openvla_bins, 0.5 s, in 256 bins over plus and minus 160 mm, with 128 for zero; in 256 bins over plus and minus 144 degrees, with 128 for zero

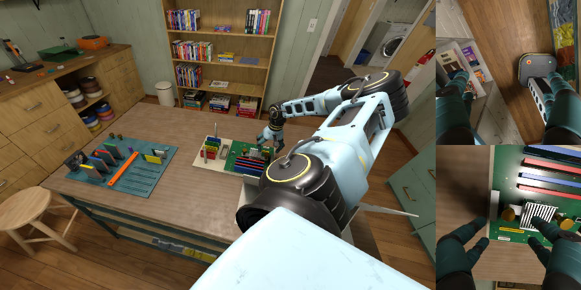R 243 12 797, 2 65 76, -100 -6 8, 64, tips 19 -40 131, 19 41 131, -19 39 131, -19 -40 131. L -409 469 131, 0 72 70, 58 -57 59, 112, tips 19 66 131, 19 -66 131, -19 -66 131, -19 66 131. Base. Head -55 44. Camera 659, 0 -72 -70

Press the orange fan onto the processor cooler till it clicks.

130 128 128 128 128 128 146 128 128 128 128 128 128 128 128 128 128 128 128 130 128 127 128 128 128 255 128 128 128 128 128 128 128 128 128 128 128 128 143 134 128 128 128
